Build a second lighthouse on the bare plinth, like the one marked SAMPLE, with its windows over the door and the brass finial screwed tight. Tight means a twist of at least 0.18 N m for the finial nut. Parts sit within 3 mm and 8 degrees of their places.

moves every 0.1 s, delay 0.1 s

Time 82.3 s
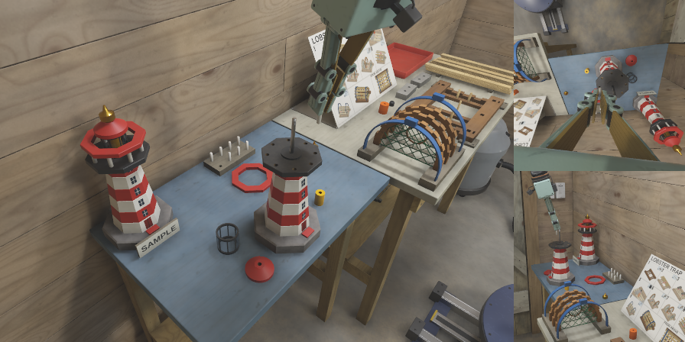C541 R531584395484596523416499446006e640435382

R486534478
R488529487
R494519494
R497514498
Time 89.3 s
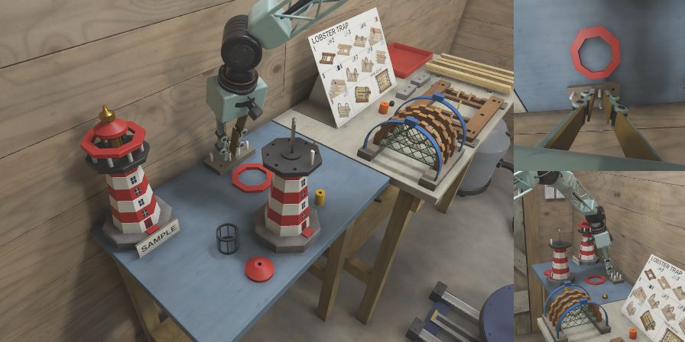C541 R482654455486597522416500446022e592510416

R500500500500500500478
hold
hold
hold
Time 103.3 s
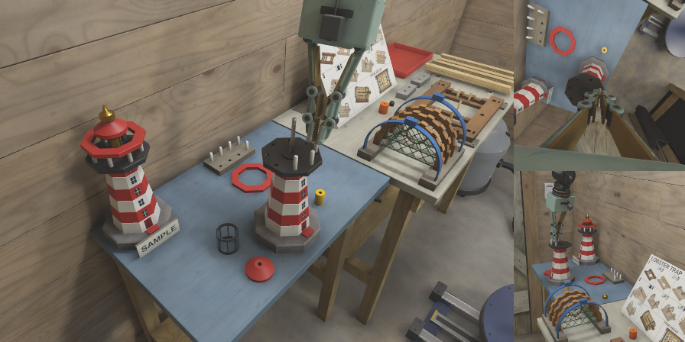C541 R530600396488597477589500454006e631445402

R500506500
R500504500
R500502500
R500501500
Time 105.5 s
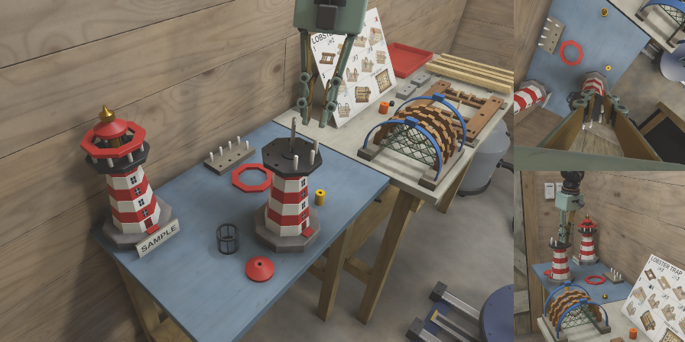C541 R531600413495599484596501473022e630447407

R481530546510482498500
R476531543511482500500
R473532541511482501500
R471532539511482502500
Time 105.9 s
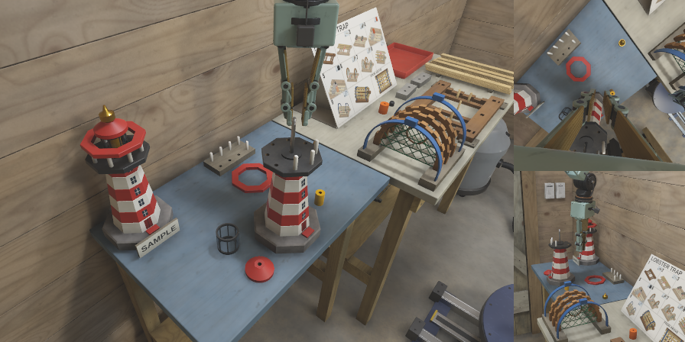C541 R523612432500600495600499499022e619460413

R470532539511483502500
R469531538511483503500
R469531538511483504500
R469532538511482505500
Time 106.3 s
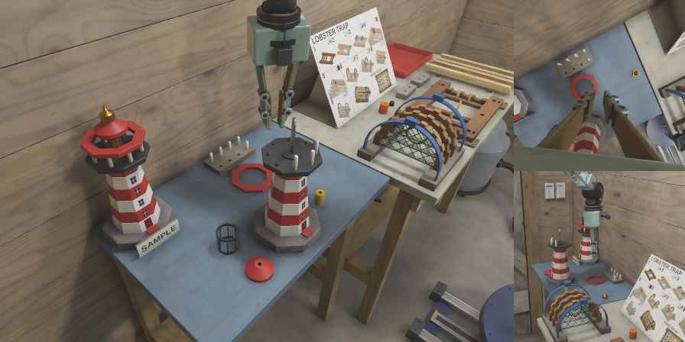C541 R511625447500600507597499523022e609475417

R470531537510483506500
R471530534509484506500
R475528530508486506500
R480527524507489505500
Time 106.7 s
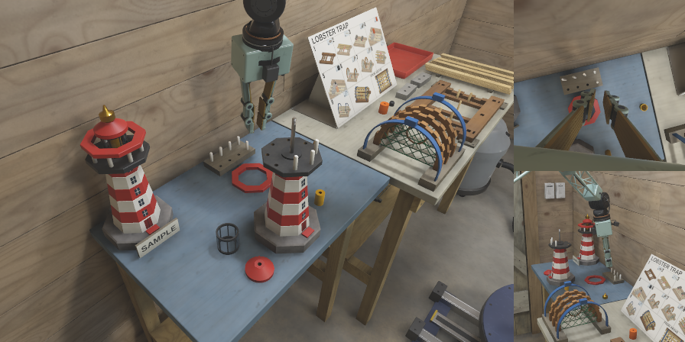C541 R499637462493598517589499545022e602489422

R486524517506492505500
R492521509
R497514504502498503500
R499507501
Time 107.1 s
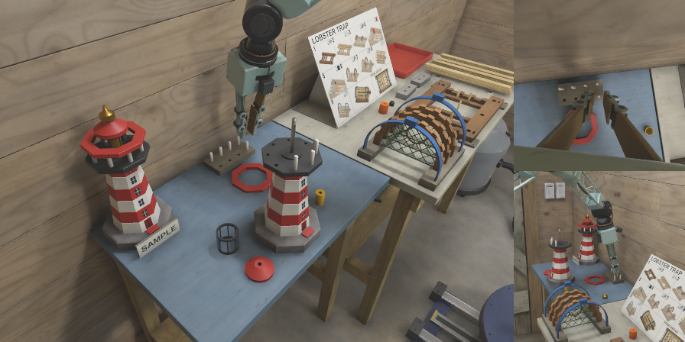C541 R494646468487597521585499553022e599497425

hold
hold
hold
R500509500
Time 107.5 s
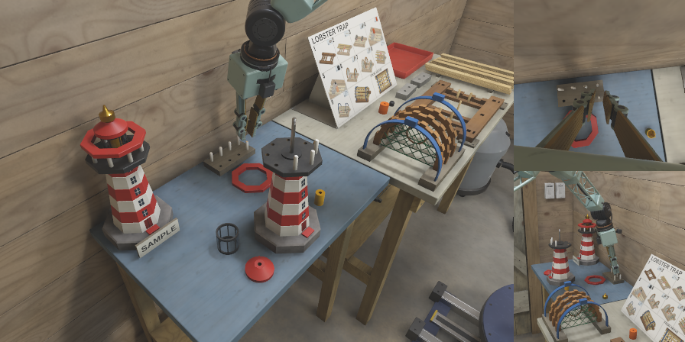C541 R494647468486597522584500554022e599497424

R500516500
R500521500
R500516500
R500509500
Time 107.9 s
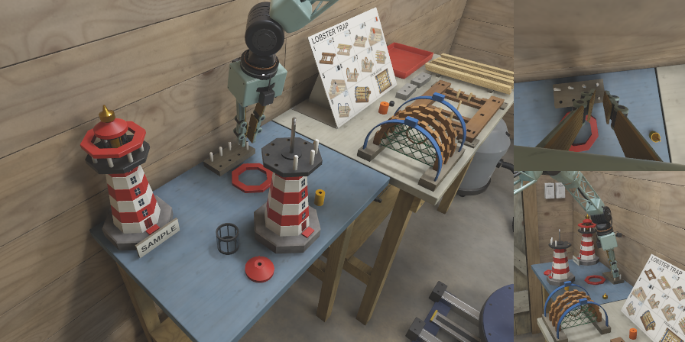C541 R494653468486597522584500554022e598500425

R500504500
hold
hold
R500500500500500500478
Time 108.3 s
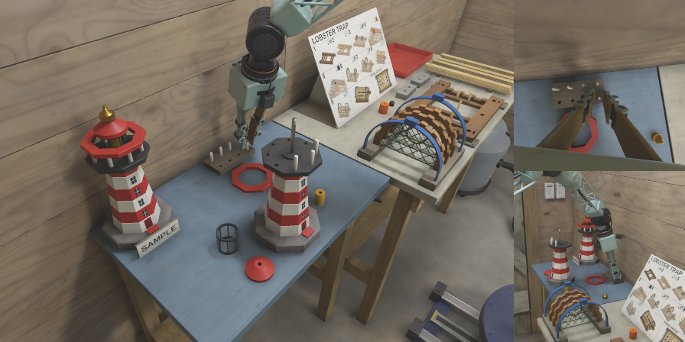C541 R494654468486597522584500554022e597502425

hold
hold
hold
R500499500
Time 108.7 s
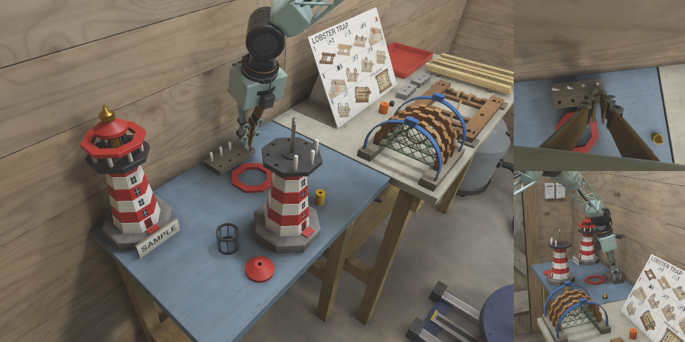C541 R494654468486597522584500554007e597502425

R500492500
R500482500
R500465498
R501454494
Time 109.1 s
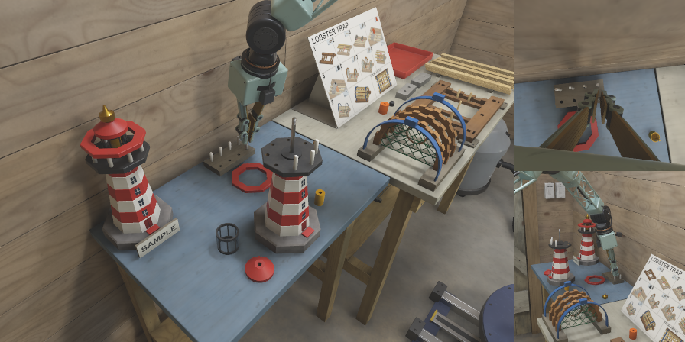C541 R494649468485596522584501554006e598499425

R501450481
R500455468
R500462457
R500465452
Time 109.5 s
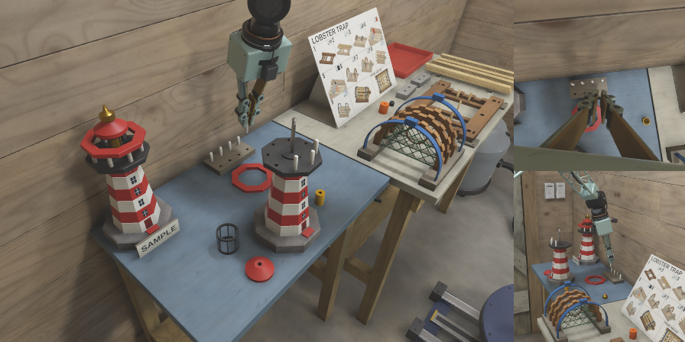C541 R494630459485596522584501554006e603486420

R500466451
R500467451
R500467451
R500468451
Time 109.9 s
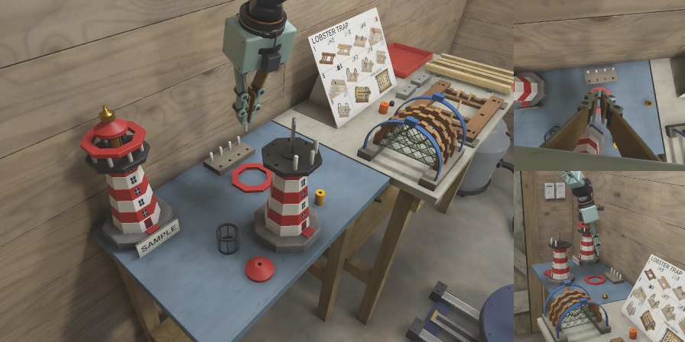C541 R494616440485596522584501554006e607475407

R500467451
R501468450
R504469450
R507471450
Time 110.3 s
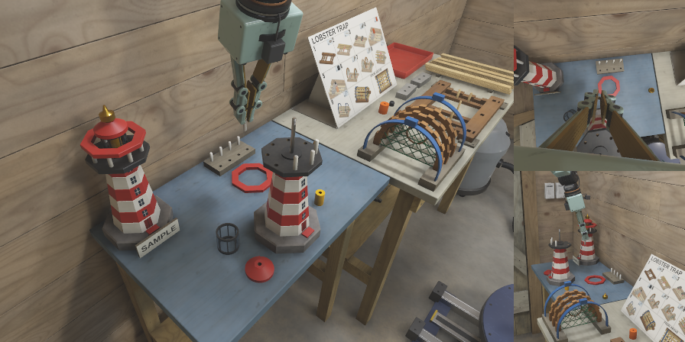C541 R494603420485596522584501554006e611467395

R512474449
R517479449
R525489453
R530497458
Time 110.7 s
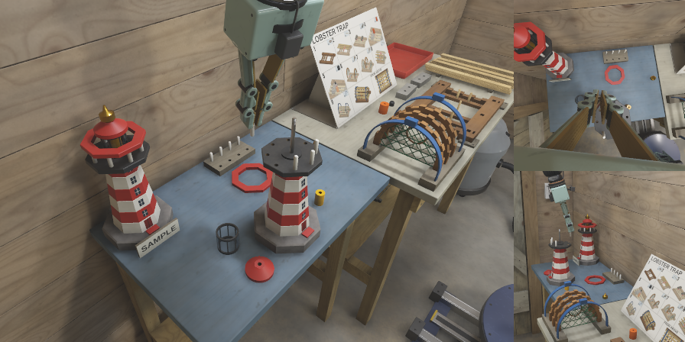C541 R500593399485596522584501554006e617459384

R527505468
R520509477
R511512488
R504511496
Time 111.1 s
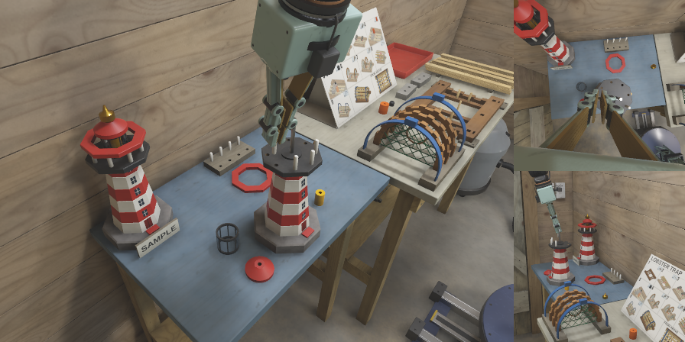C541 R510595387485596522584501554006e623452376

R501508500
hold
hold
hold
R500501500
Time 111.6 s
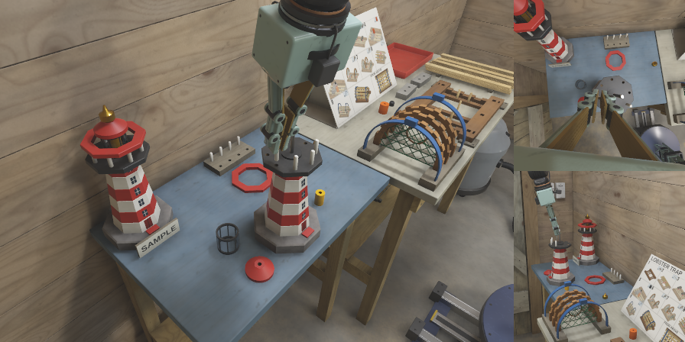C541 R510598386486597522584500554006e622453376

R500503500
R500505500
R500506500
R500506500
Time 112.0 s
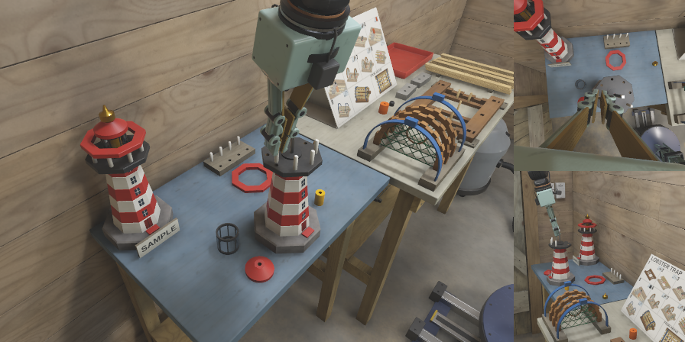C541 R510599386486597522584500554006e621454376

R500506500
R500506500
R500505500
R500505501
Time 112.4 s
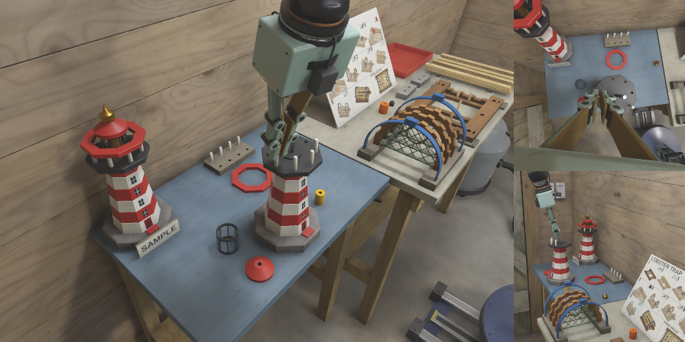C541 R510601386486597522584500554006e621455376

hold
R500501500
hold
R500501500
hold
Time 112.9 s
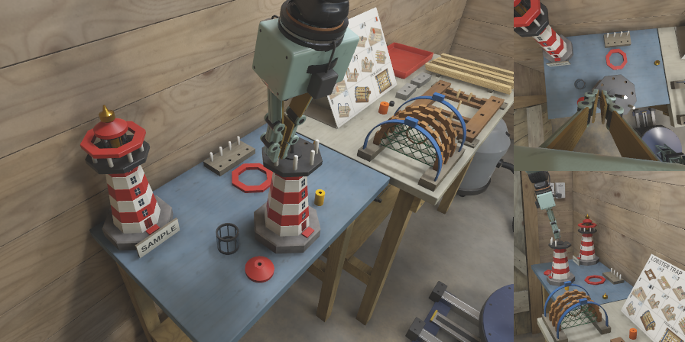C541 R510602386486597522584500554006e620455376

hold
R500500500500500500515
hold
hold
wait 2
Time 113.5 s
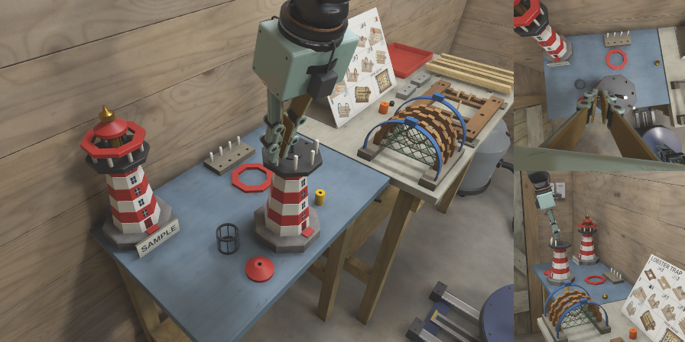C541 R510603386486597522584500554016e620456376

hold
R500495500
R500488500
R493484507500499500500
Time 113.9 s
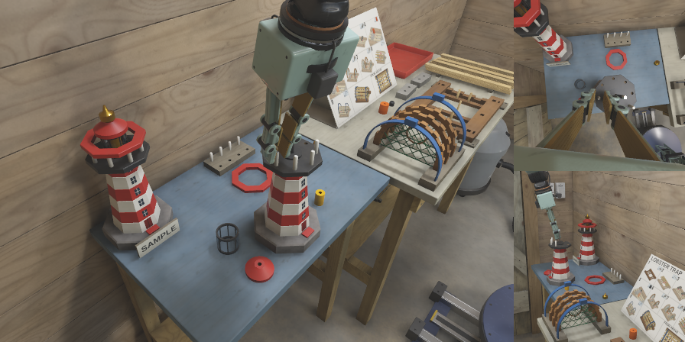C541 R510602386486597522584500554022e620455376

R481487520501498501500
R470499533502497501500
R465511538502496501500
R463520539502495501500
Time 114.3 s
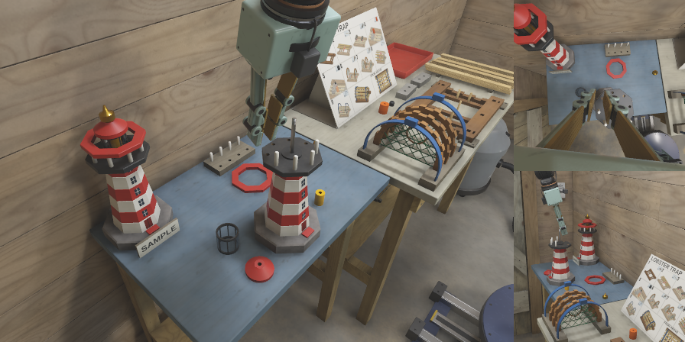C541 R502598395485596523583500556022e619457379

R462523539502495502500
R463522539502495503500
R463522540503495504500
R465524541503496504500
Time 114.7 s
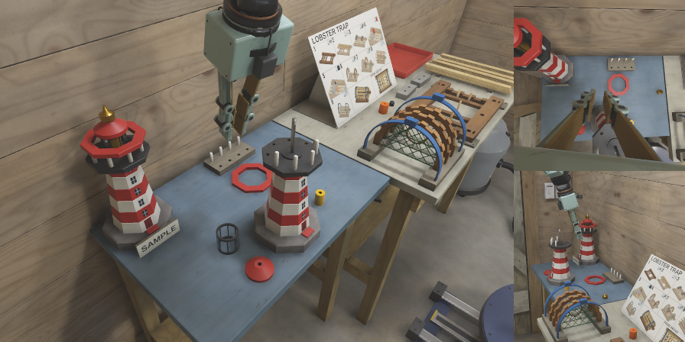C541 R487606411483596523579499562022e608471388

R466526541503496505500
R470528542503495505500
R474530541503495505500
R479534542503495504500
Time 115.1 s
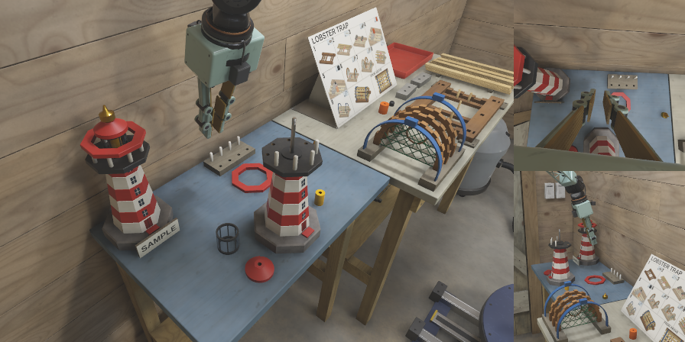C541 R474617428479595525575499566022e600486397

R485538542502495504500
R493539541502495504500
R497537537502496505500
R500536531502496504500
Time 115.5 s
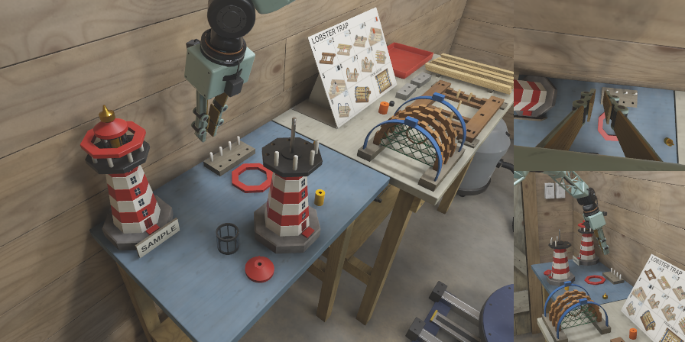C541 R470632445476594525570499571022e595498407

R501533524502497503500
R501528516502498502500
R500522509
R500514503
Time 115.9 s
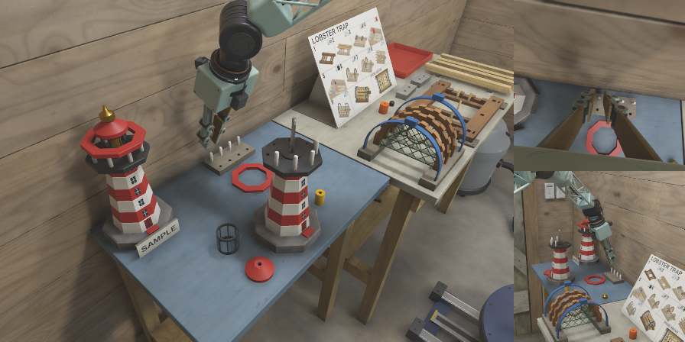C541 R470644454472592526568500574022e593505413

hold
R500501500
hold
hold
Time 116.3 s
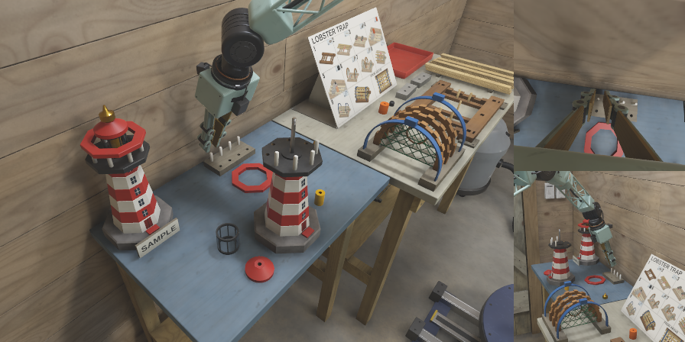C541 R470646454472592527568500574022e593507413

hold
R500507499
R500515499
R500520500
